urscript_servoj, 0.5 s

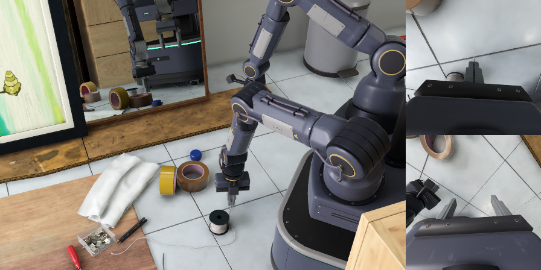R joints -9 65 -25 100 10 16 -11, 450 -220 250, 0 0 -100, 0 -100 0, 82. L joints -19 109 -9 59 -30 22 -10, 435 -24 42, 0 0 -100, -87 -50 0, 1. Torso joints 74. Camera 6 1183 1465, 31 -69 -66, -91 -41 1
servoj([-0.1604, 1.1404, -0.4377, 1.7518, 0.1726, 0.2771, -0.1945]) # right
rq_move(65) # right
servoj([-0.3394, 1.9082, -0.1529, 1.0305, -0.5176, 0.3773, -0.1668]) # left
rq_move(253) # left
set_torso([0.074])

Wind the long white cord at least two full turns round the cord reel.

servoj([-0.1082, 2.0155, -0.0193, 0.5103, -0.5108, 0.7206, -0.5288]) # left
rq_move(255) # left
